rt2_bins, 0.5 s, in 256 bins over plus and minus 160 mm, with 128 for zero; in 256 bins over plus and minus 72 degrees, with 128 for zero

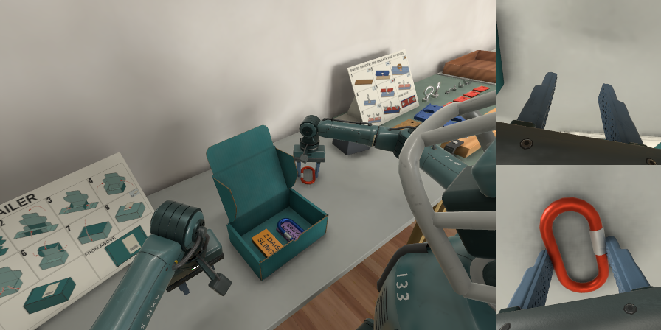R 598 -284 12, 2 -3 -100, 73 68 0, 54. L 396 268 151, 18 -1 -98, 5 100 0, 45. Base. Camera 83 312 633, 68 -43 -59, -59 -80 -10

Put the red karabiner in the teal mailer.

0 106 139 169 128 129 137 136 128 128 128 128 128 128 151 128 128 128
